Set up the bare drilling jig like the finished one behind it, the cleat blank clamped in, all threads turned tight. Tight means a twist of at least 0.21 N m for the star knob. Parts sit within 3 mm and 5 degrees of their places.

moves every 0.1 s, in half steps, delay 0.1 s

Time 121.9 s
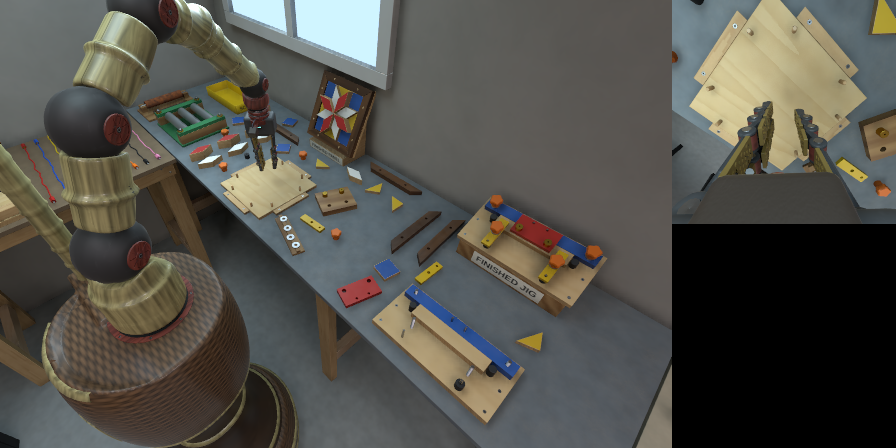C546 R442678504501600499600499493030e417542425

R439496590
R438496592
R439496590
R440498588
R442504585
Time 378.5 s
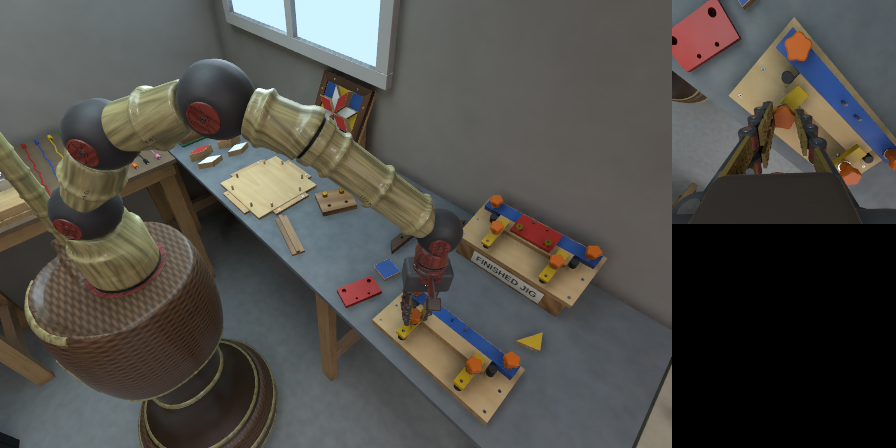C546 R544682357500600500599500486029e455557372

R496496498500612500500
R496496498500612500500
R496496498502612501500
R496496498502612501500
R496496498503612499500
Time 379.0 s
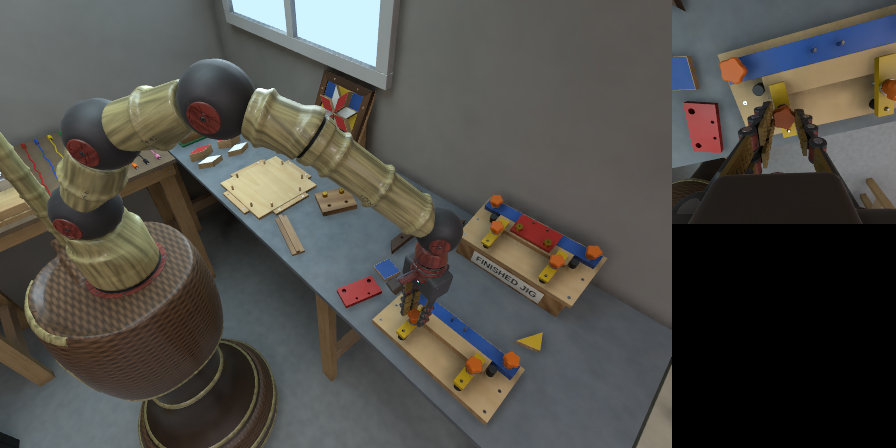C546 R544682357500600500541500409029e455557372

R496496498503612499500
R496496498502612501500
R496496498502612501500
R495496497501612498500
R495496497501612498500
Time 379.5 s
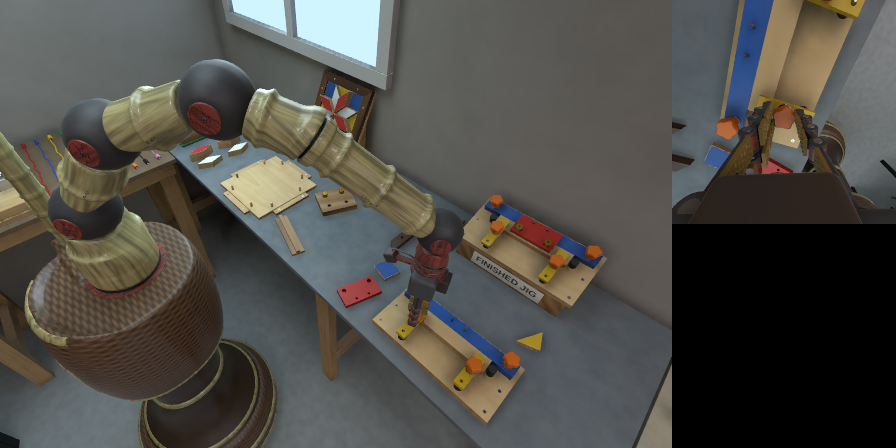C546 R544682357499600500453500412029e456557372

R495496497501612498500
R495496497501612498500
R495496497501610498500
R495496497501610498500
R495496497501612498500
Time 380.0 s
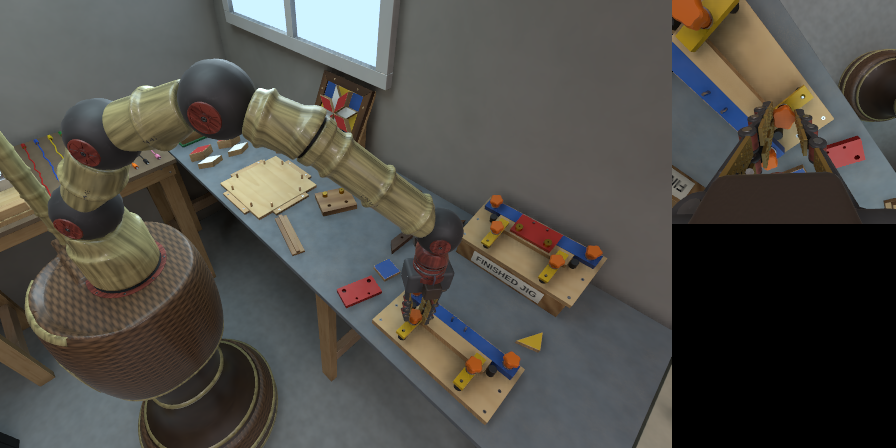C546 R544682357500600500400500502029e455557372

R495496497500612500500
R495496497500612500500
R495496497500612500500
R495496497500612500500
R495496497502604501510
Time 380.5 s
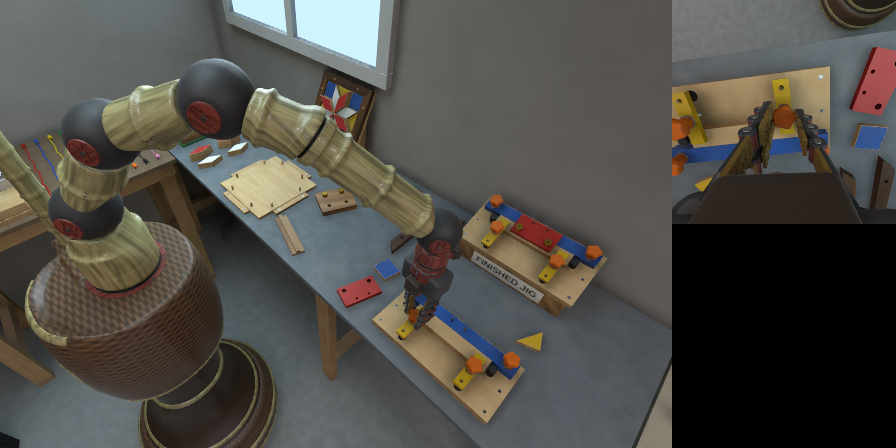C546 R544682357500600500449500586029e455557372

R495496497502568501500
hold
hold
hold
hold
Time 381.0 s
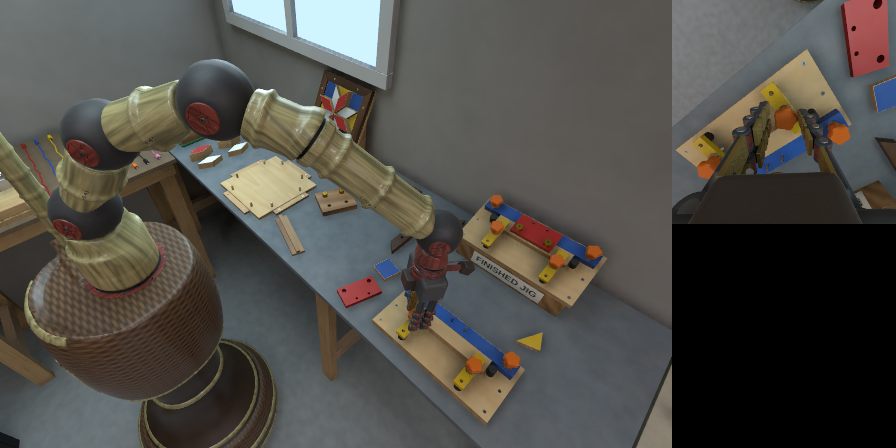C546 R543682356500600500486500599039e455557372

R499496502498494499500
R497496501498456499500
R497494501500416500500
R496496500500396500500
R496496500500392500500
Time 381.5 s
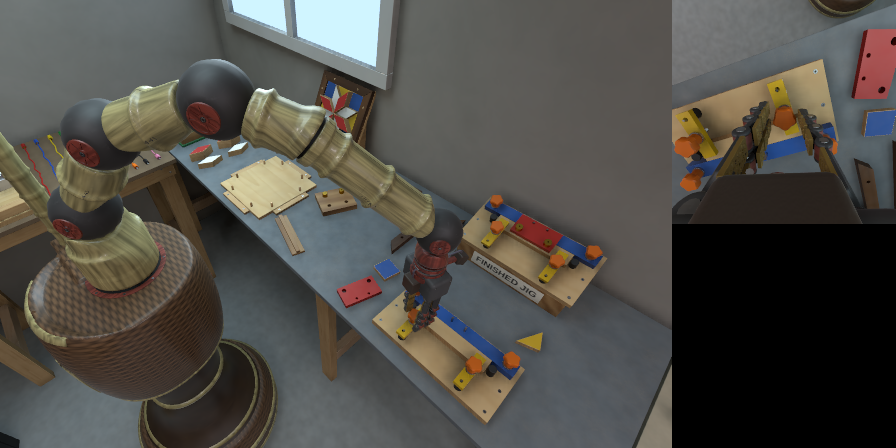C546 R544682357500600500457500590039e456557372

R496496500500390500500
R497496501500392500500
R498496499500392500500
R498496499500392500500
R498496499500392500500
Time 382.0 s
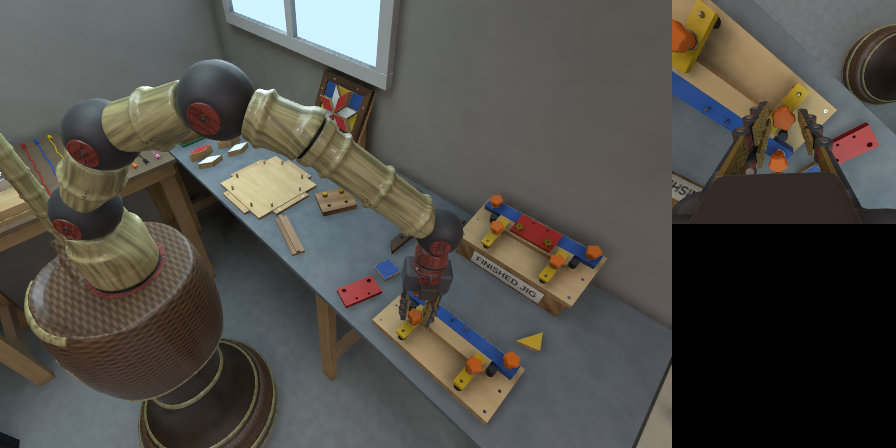C546 R544682357499600500400499502039e456557372

R497496501498390499500
R497496501499390497500
R496494500500392500500
R496496500500392500500
R498498499500392500500
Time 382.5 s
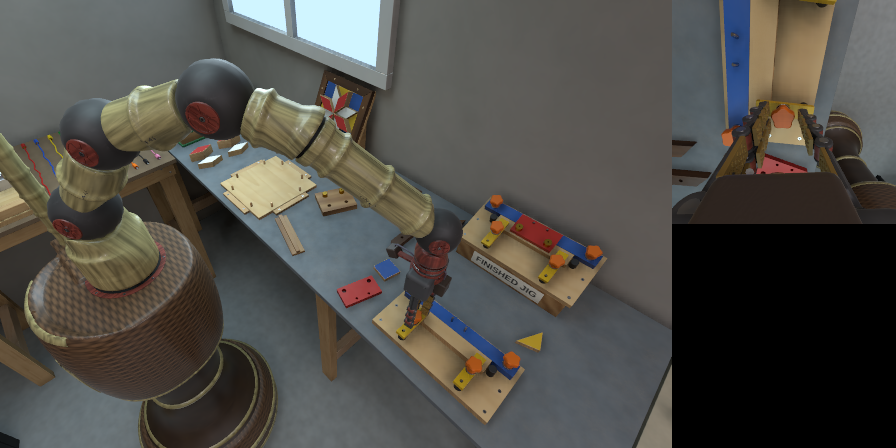C546 R543682357500600500436500423039e455557372

R497498501500392500500
R497496501498392499500
R496494500498390499500
R496494500498390499500
R498496499500392500500
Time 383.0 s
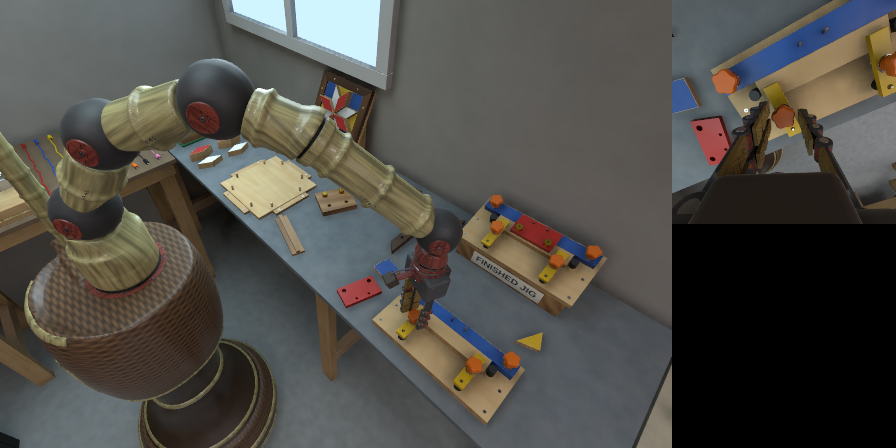C546 R543682357500600500540500408039e455557372

R498498499500392500500
R498498499500392500500
R496496500498392499500
R496494500498392499500
R497494501500390500500
